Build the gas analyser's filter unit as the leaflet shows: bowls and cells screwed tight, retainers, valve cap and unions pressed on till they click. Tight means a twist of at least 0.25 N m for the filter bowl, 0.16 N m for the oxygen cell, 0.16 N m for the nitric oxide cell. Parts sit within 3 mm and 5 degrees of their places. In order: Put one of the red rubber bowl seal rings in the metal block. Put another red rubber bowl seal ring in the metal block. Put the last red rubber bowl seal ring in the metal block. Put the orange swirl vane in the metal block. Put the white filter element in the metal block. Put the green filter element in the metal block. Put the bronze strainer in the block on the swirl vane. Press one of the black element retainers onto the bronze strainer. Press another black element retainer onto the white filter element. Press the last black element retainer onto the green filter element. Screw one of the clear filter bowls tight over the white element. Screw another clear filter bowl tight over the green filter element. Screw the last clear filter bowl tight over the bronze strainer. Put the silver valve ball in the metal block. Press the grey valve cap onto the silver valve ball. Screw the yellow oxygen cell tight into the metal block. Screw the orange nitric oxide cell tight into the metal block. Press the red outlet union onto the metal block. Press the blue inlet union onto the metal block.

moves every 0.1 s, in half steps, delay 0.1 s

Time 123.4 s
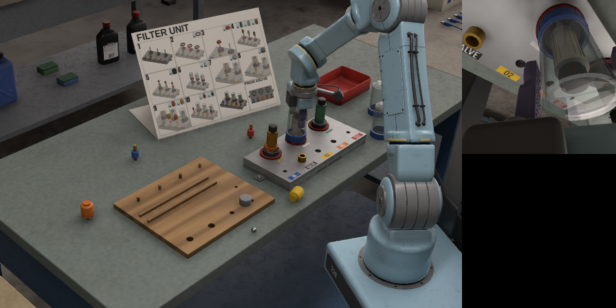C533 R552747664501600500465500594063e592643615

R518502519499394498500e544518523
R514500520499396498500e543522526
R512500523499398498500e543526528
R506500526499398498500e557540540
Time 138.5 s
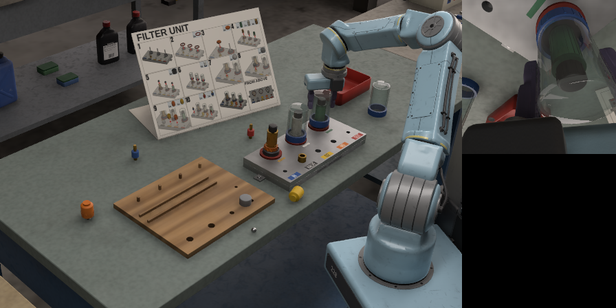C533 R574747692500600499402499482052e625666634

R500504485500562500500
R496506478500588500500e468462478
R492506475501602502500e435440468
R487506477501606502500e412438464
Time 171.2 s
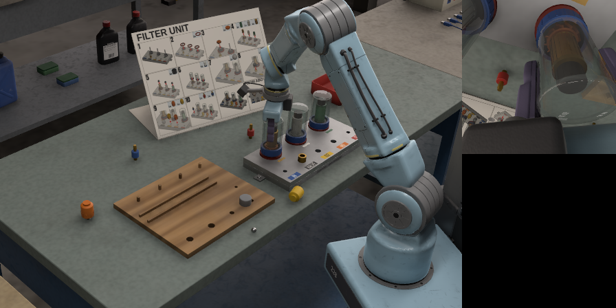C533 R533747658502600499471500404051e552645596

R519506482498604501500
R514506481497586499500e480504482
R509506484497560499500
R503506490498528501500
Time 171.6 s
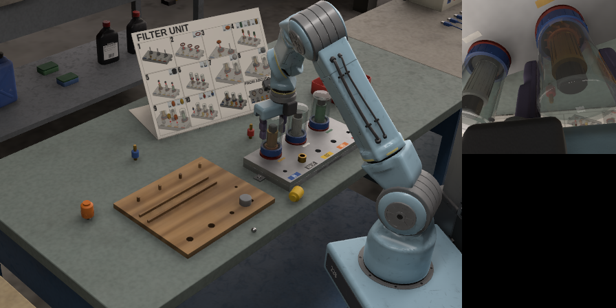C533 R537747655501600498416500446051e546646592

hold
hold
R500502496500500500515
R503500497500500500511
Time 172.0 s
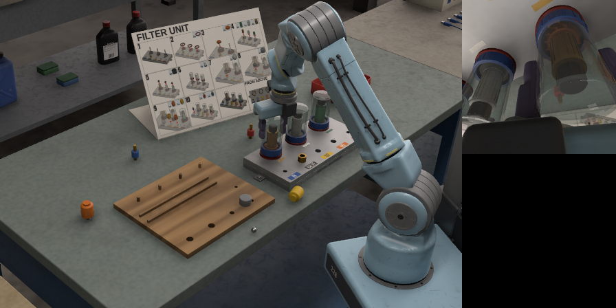C533 R537747655501600498412500453051e545646591

R504498500500498500500
R504498505500492500500
R499498509500468500500
R492500512500442500500
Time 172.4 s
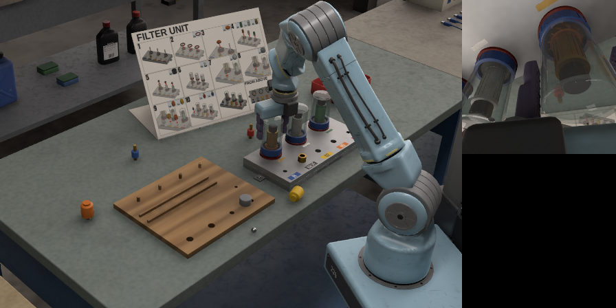C533 R538747655502600498415500448062e546646591

R484500515500418500500
R479500517501400502500
R477498513501390502500
R475498508500392500500e528494521
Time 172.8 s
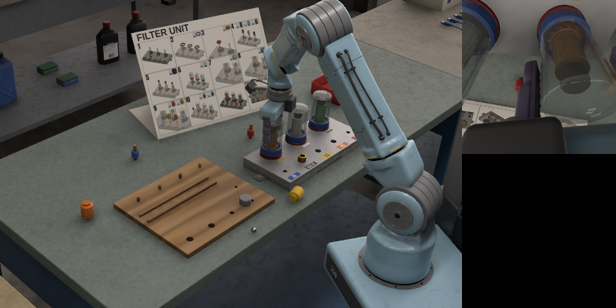C533 R534747658502600499465500406062e550645595

R472500500500390500500e527494519
R473500496500390500500e523496514
R475500491500390500500e523494510
R477500486500392500500e523492510
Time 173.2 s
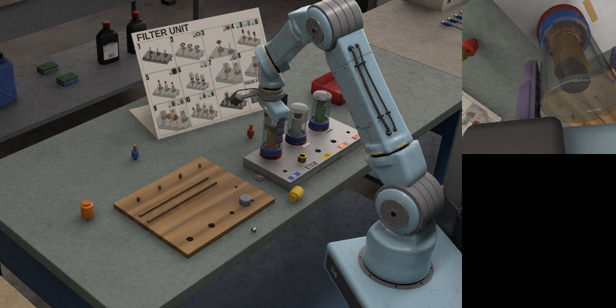C533 R529747658501600500546500411062e555644599

R482500481500390500500e526490507
R486500475500390500500e526490507
R490500474500390500500e527490504
R494500474502390499500e530490505
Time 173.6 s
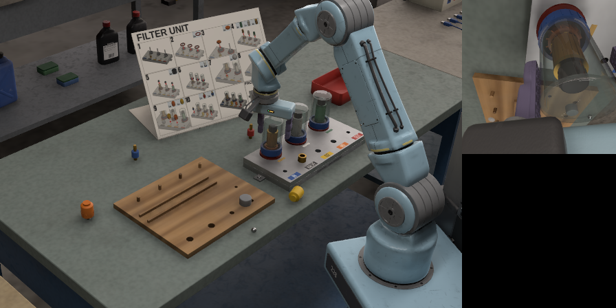C533 R525747653500600501596500473062e561643601

R502500473502388499500
R507500474499390498500
R512500476499392498500
R517500478499388498500
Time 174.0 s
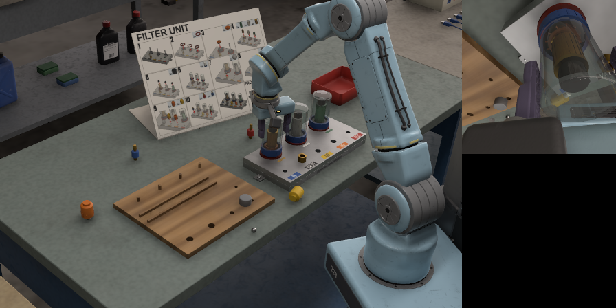C533 R526747648500600501585500553062e567640602

R523500482499388498500
R525502488499390498500
R526500494500392500500e543498517
R527500498500392500500e546500518
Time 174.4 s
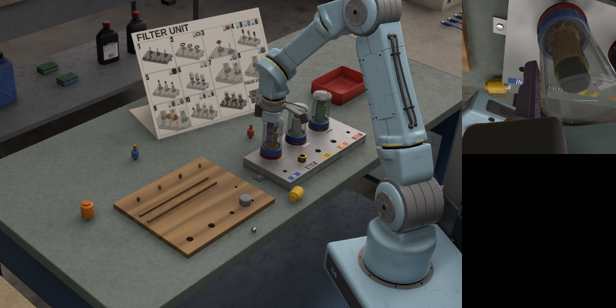C533 R531747645499600500517500599063e575639604

R527500504499390498500e542504520
R525500509501390497500e539506521
R521500515502392499500
R518500519499394498500
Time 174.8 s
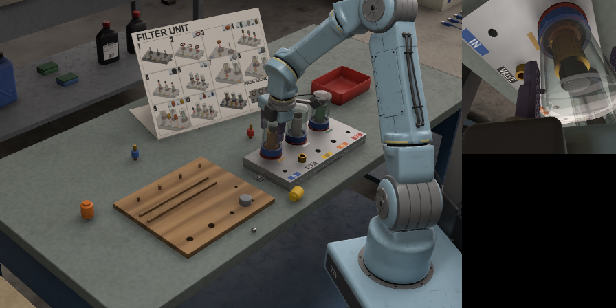C533 R536746646500600500439500579062e584640609

R515500522499394498500
R512502523499394498500
R505502524499396498500
R498500527500396500500e541532544
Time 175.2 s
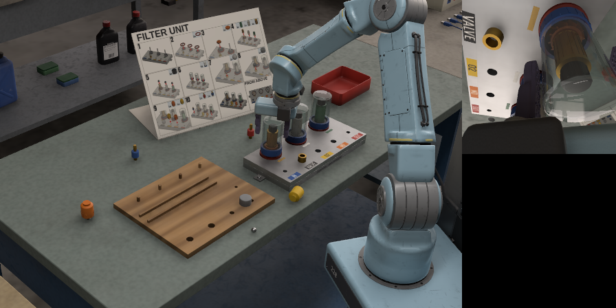C533 R539747650500600500401500511062e591642614

R497500525500408500500e542534546
R496500521500422500496e527528535
R491500510500448500500e509516518
R494500502500478500483e500508506
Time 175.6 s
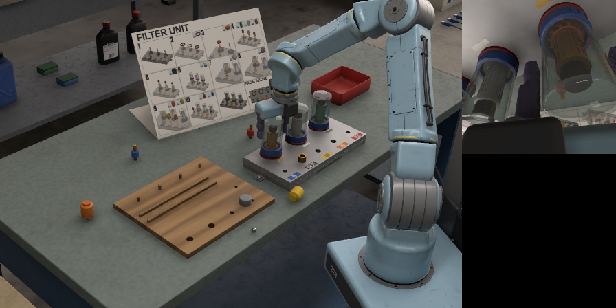C533 R538747655500600500414500449058e598649623

R497500499
R497500499
R500500496500522500500
R504500490500552500500
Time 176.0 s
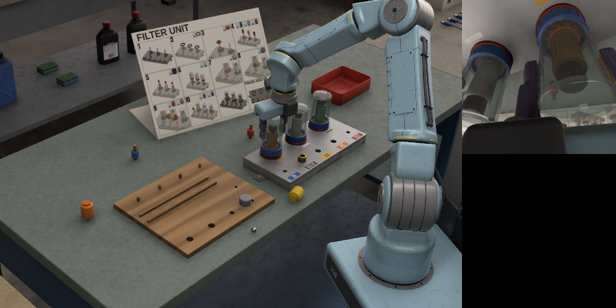C533 R537747655500600500416500446052e598649624

R504500483500578500500
R503500480500594500500
R497500477501604502500
R494500479501604502500e474480474
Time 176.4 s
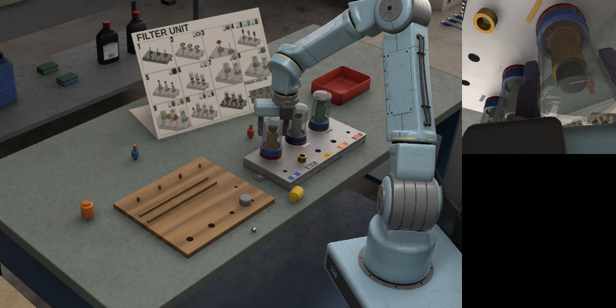C533 R538747651500600500400500505052e595645619

R490500480501604502500e472484474
R484500483501604502500e468484474
R481500486501606502500e466488475
R478500489501608504500e464490476
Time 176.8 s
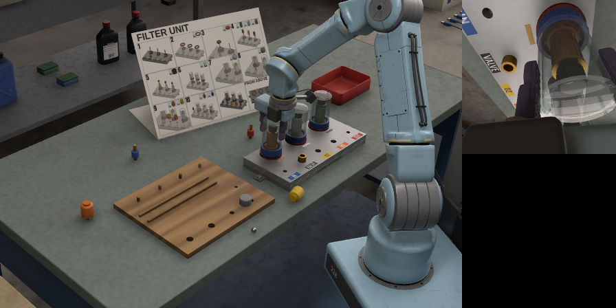C533 R536747647501600499433501574052e588642613

R476500494503610503500e463492478
R476500499503610503500
R475500503503610503500
R478500509503608503500
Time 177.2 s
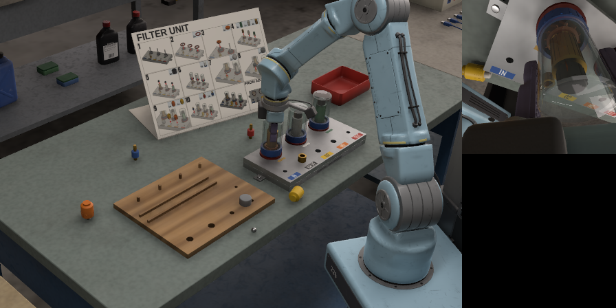C533 R531747645501600498509502600052e580640608

R479500513503610503500
R481500518503612501500
R487500520503610501500
R490500523504612500500
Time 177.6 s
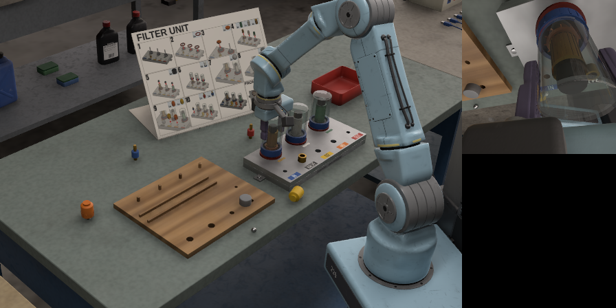C533 R527747648500600498580501560052e572641606

R495498526504610500500e474506493
R502498525503610501500
R506498526502610499500
R512498523502610499500
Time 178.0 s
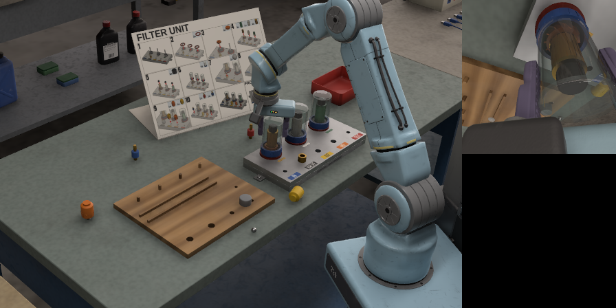C533 R525747653500600499598500481052e566642604

R514498520502608499500
R519498516502610499500
R522500513502610499500
R525500507502610499500e481500486
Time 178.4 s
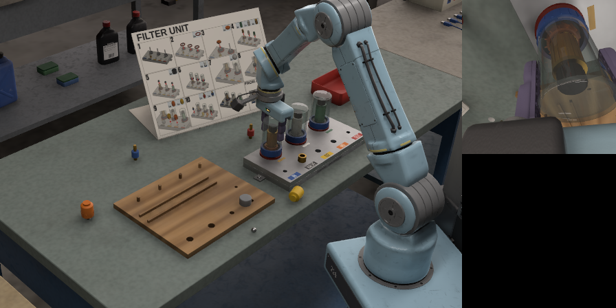C533 R528747657499600499552500415052e560643602

R525500503500608500500e483500485
R525500498500610500500e479500480
R525500492500610500500e478500477
R522500489500608500500e477500475
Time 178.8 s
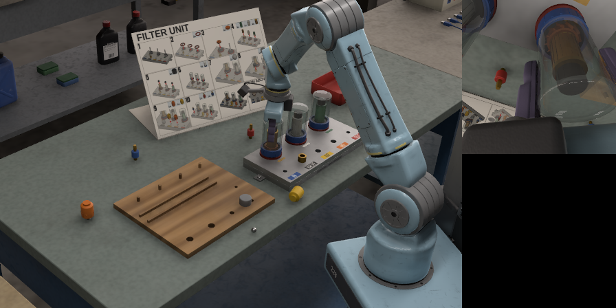C533 R534747658500600500473500404052e556644598

R518500486500604500500e475502476
R514500486498588501500
R508500488498562501500
R504500494498530501500
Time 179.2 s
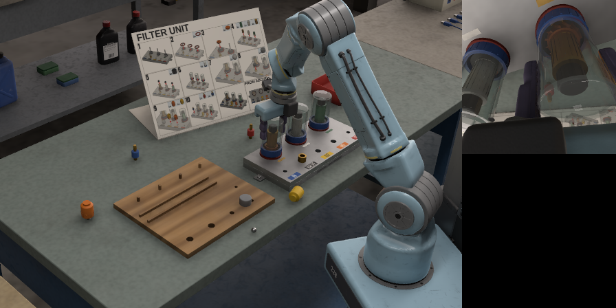C533 R537747655500600500417500445052e551644593

R501500497
hold
hold
R500500500498500501514
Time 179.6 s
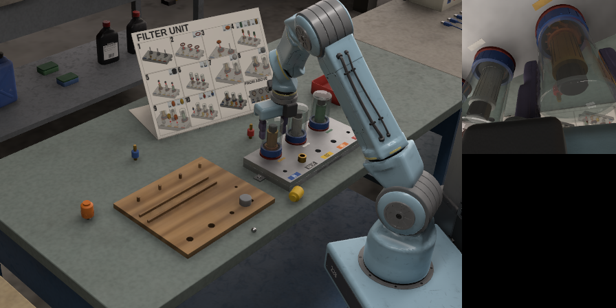C533 R537747655500600500413500451052e549644592

R503498501498500501511
R503498503500498500500
R504500505500490500500
R499500509500468500500
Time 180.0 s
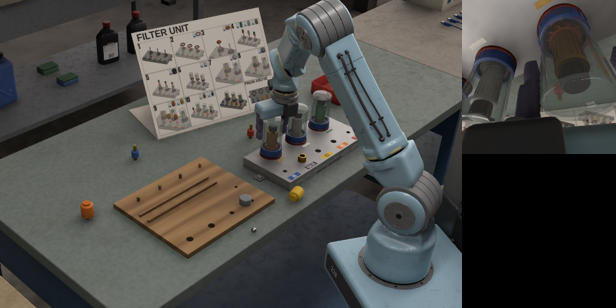C533 R538747655500600500413500450063e550644592

R492500512500442500500
R484500515500418500500
R480500514500400500500
R477498512500392500500e528498526
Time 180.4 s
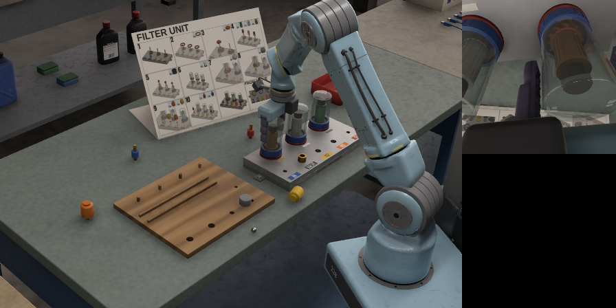C533 R536747658500600500447500415063e552644596

R473498507500390500500e529498523
R472498500502390499500e523500519
R473500496502390499500e519498516
R474500489500390500500e520498513
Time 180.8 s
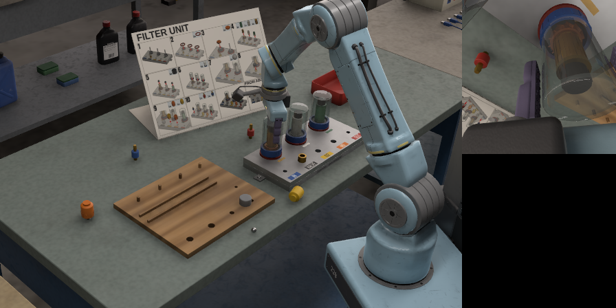C533 R530747659500600500528500404063e558644600

R479500485499392498500e520498511
R481500480499390498500
R487500477500390500500
R492500475500392500500
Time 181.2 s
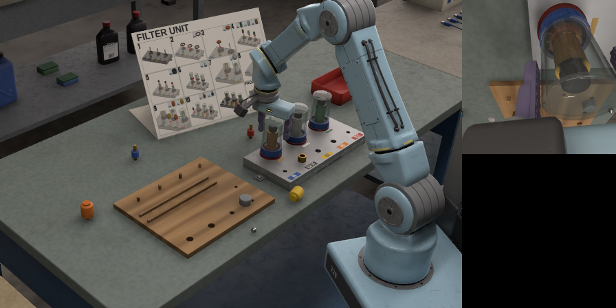C533 R525747655500600500590500456063e562643603

R496500474502390499500
R502500473502390499500
R507500474499392498500e533492508
R512500476499392498500e537494511
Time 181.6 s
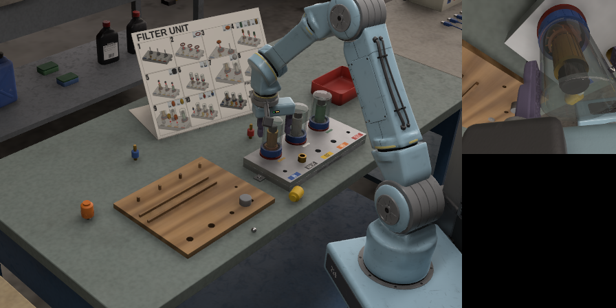C533 R525747649500600500593500536063e567641604

R518500480500390500500e538494509
R521500483500390500500e538494509
R523500487501392497500e539496510
R526500494501392497500e538498513
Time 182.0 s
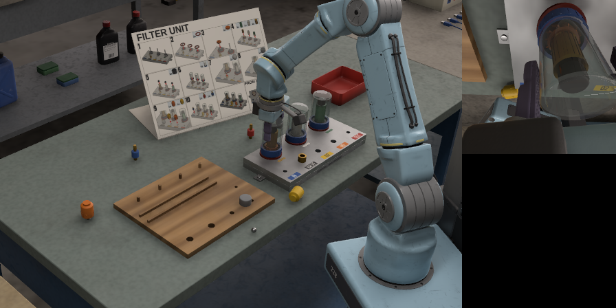C533 R529747645500600500537500593063e576640606

R529500497499388498500
R527502504499388498500
R525502509499390498500
R523500514500392500500
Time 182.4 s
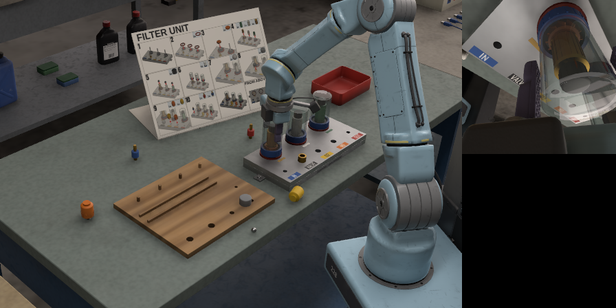C533 R535747645501600500456500590063e584640609

R520500518500394500500e543514528
R515500522499394498500
R510500524499396498500
R503500525499396498500
